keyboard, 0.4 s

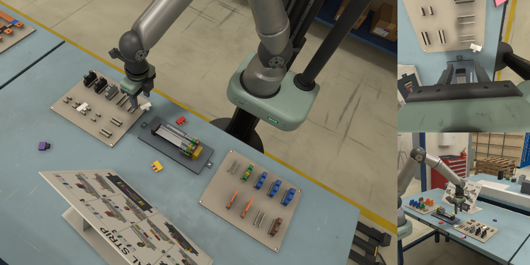R -105 725 536, 1 100 0, 52 0 86, 51. Base. Camera 840, 10 86 50, 99 -12 0

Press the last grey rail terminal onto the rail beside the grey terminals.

> a73 f6 w55
